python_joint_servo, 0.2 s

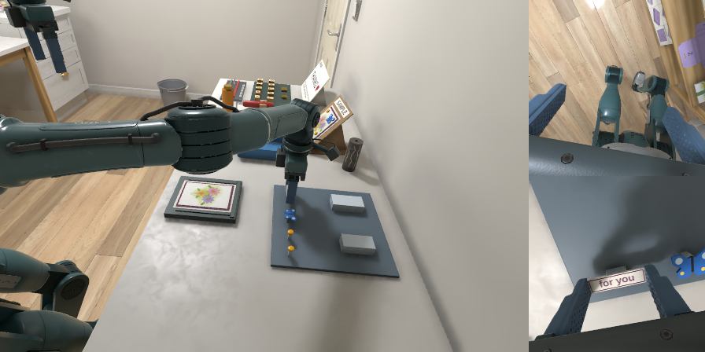R joints 91 37 -110 46 -76 77 -119, 601 -380 41, -1 -1 -100, -80 -60 1, 61. L joints 114 47 -80 123 -61 104 -99, 319 162 282, 0 0 -100, 0 -100 0, 110. Torso joints 391. Base. Camera 85 -688 524, 64 49 -60, 65 -76 7
right.servo_j([1.587, 0.641, -1.917, 0.807, -1.329, 1.348, -2.083])
right.gripper.move(0.061)
left.servo_j([1.983, 0.828, -1.389, 2.144, -1.060, 1.809, -1.737])
left.gripper.move(0.110)
torso.move(0.391)
base.move(0.000, 0.000, 0.000)

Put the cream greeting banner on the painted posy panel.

right.servo_j([1.621, 0.660, -1.916, 0.855, -1.335, 1.370, -2.056])
right.gripper.move(0.058)
